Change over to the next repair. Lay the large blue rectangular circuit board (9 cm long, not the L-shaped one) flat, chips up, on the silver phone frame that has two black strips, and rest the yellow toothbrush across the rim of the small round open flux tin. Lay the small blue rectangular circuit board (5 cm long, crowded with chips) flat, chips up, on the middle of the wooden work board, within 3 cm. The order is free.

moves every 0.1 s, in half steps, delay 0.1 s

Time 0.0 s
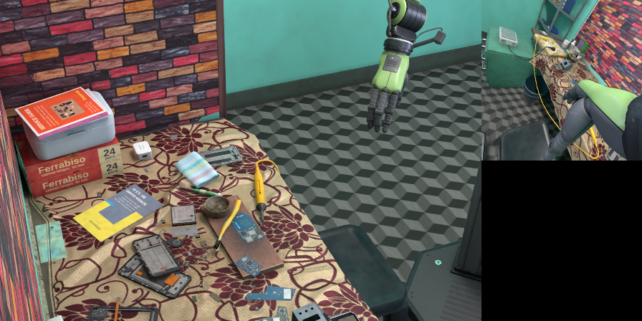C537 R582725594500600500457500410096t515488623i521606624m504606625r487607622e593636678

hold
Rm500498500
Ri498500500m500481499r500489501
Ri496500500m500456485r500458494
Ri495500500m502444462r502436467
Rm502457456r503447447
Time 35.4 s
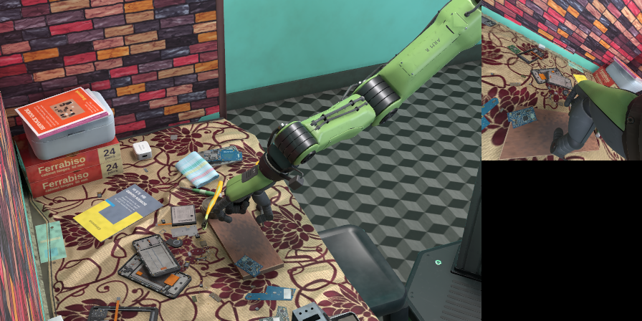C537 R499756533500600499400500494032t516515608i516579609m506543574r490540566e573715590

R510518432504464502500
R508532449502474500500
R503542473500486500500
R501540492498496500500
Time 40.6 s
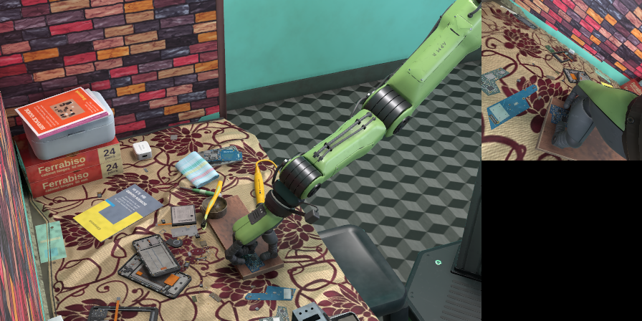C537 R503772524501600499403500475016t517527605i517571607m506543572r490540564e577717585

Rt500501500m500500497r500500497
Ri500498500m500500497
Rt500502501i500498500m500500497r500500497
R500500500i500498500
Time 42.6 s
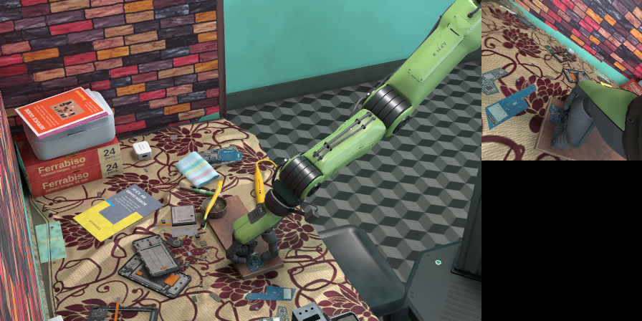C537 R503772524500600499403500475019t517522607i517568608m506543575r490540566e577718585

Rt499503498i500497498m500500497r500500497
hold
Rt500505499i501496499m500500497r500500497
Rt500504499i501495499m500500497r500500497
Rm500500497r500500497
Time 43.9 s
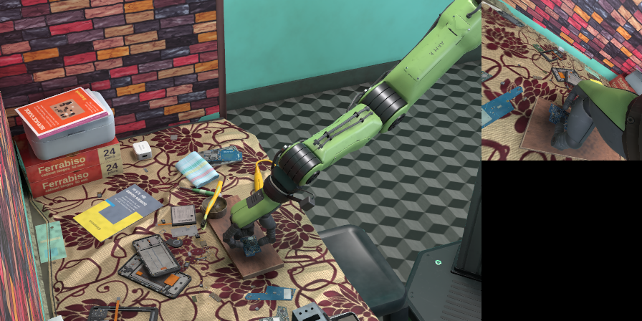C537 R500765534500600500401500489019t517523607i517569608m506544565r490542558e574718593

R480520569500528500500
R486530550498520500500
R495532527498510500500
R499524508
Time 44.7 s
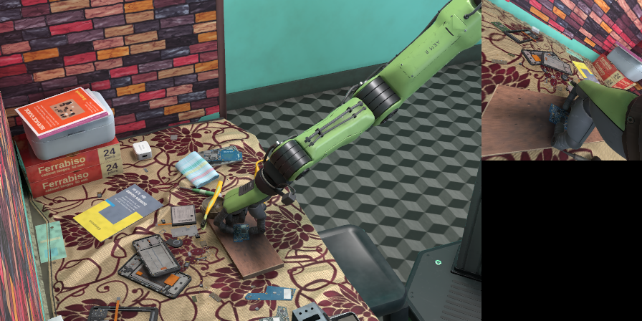C537 R496772546500600499400500506019t517523607i517569608m506544565r490542558e574720599

Rt500502499i500498499
Rt500501500i500499500
Rt500498500i500502500
Rt500497500i500503500
Rt499495500i499505500
hold
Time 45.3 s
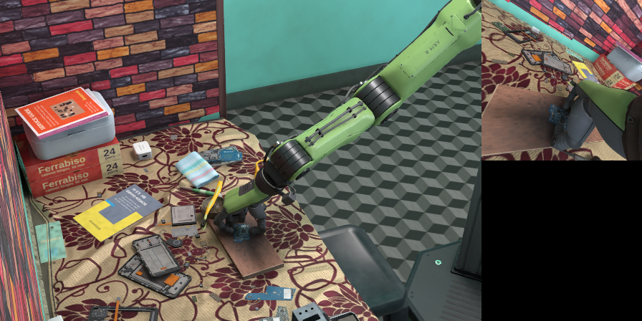C537 R496772546500600499400500506022t517521607i517571608m506544565r490542558e574720599

hold
Ri500502500
R500492500
R500478500502500500500
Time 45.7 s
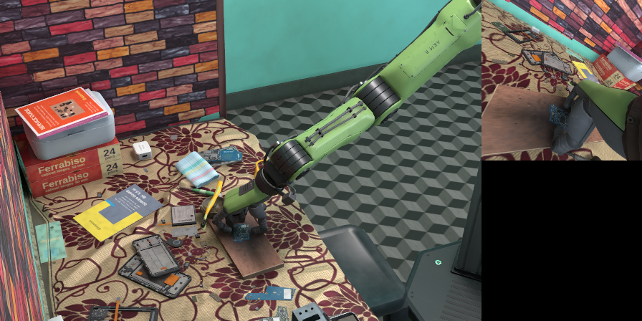C537 R496771546500600499400500506027t516518607i516575608m506544565r490542558e574719599

R504460500504502500500t500501500m500499503r500499502
R508442499504504500500m500499505r500499505
R516432498504506500500m500500506r500499506
R524430499500510500500m500500506r500499505
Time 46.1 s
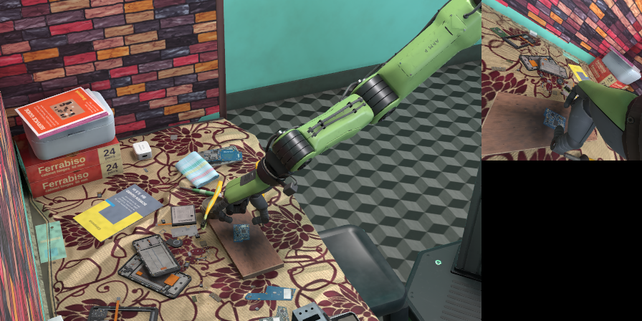C537 R498761546500600502400500509026t516519607i517575608m506543570r490540562e572718599

R526440499498512500500r500500503
R522456499496512500500m500500503r500500502
R516472498498508500500t500500499
hold
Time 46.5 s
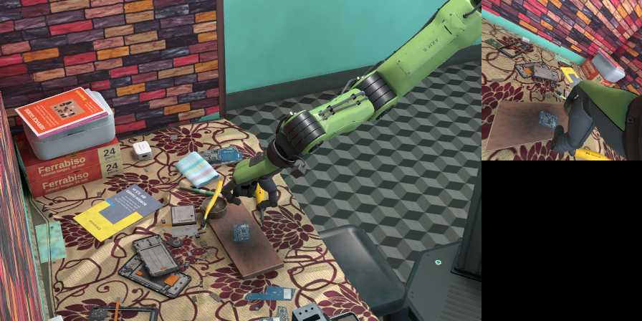C537 R502751546499600500401499516025t516519607i517575608m506544574r490540565e572718601

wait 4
R500500498500500500500
hold
hold
R502500500
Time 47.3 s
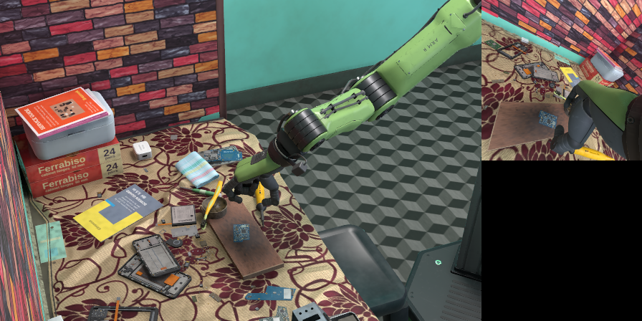C537 R503751546500600500401500516026t517519606i517575608m506544574r490540566e571718600

hold
hold
hold
hold
hold
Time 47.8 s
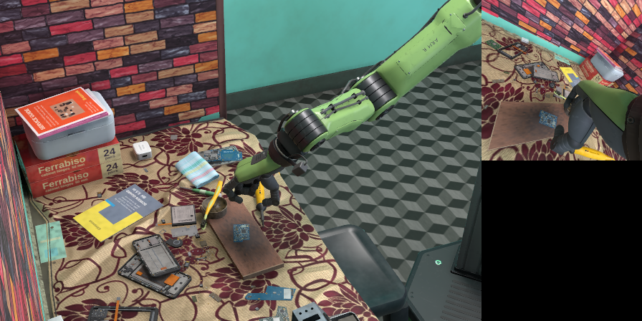C537 R503751546500600500401500516026t517519606i517575608m506544574r490540566e572718601

hold
hold
hold
hold
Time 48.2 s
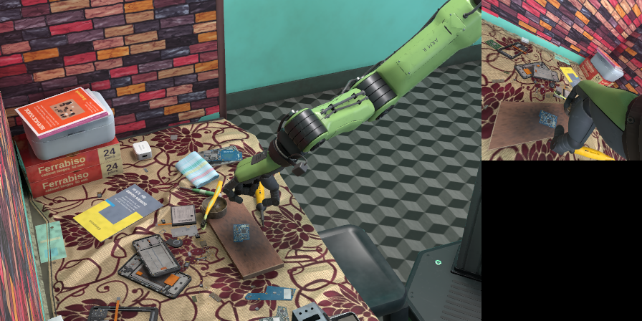C537 R503751546500600500401500516026t517519606i517575608m506544574r490540566e572718601

done
